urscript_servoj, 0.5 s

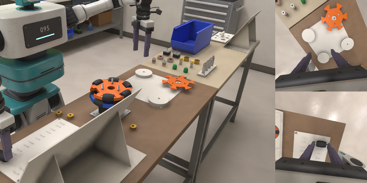R joints 85 88 -90 125 -91 88 -52, 315 -386 898, -5 0 -100, -100 2 5, 55. L joints 125 69 -109 105 -75 101 -82, 409 373 1052, 0 0 -100, 89 -46 0, 87. Torso joints 357. Base. Camera 1008 -764 1520, -41 78 -48, 87 49 6
servoj([1.4854, 1.5430, -1.5780, 2.1903, -1.5954, 1.5396, -0.9038]) # right
rq_move(146) # right
servoj([2.1866, 1.2106, -1.9016, 1.8317, -1.3056, 1.7594, -1.4352]) # left
rq_move(82) # left
set_torso([0.357])
set_base([0.000, 0.000, 0.0000])

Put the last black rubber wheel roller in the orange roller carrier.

servoj([1.4856, 1.5440, -1.5777, 2.1912, -1.5955, 1.5395, -0.9038]) # right
rq_move(188) # right
set_base([0.000, 0.000, -0.0004])
